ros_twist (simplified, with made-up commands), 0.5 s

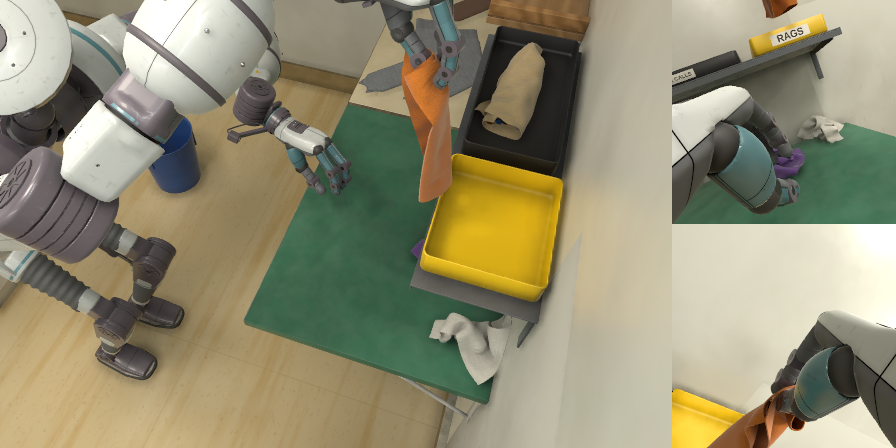R 897 45 1435, 50 -18 -85, 84 -15 53, 0, tips 17 48 154, 30 61 155, 6 64 156. L 686 183 938, 53 -32 -78, -81 8 -58, 30, tips 21 -33 153, 30 -83 155, 6 -83 155. Base. Camera 962 -535 1918, -19 53 -83, 95 32 -1

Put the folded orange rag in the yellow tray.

right_twist: {linear: {x: 0.090, y: 0.000, z: -0.010}, angular: {x: 0.00, y: 0.00, z: 0.00}}
right_gripper: {position: 0.000}
right_thumb: {thumb_x: 0.000, thumb_y: 0.011, thumb_z: -0.004}
right_index: {index_x: 0.001, index_y: -0.007, index_z: -0.003}
right_middle: {middle_x: 0.000, middle_y: -0.002, middle_z: -0.002}
left_twist: {linear: {x: 0.000, y: 0.000, z: 0.000}, angular: {x: 0.00, y: 0.00, z: 0.00}}
left_gripper: {position: 0.030}
left_thumb: {thumb_x: 0.000, thumb_y: 0.000, thumb_z: 0.000}
left_index: {index_x: 0.000, index_y: 0.000, index_z: 0.000}
left_middle: {middle_x: 0.000, middle_y: 0.000, middle_z: 0.000}
cmd_vel: {linear: {x: 0.000, y: 0.000}, angular: {z: 0.000}}
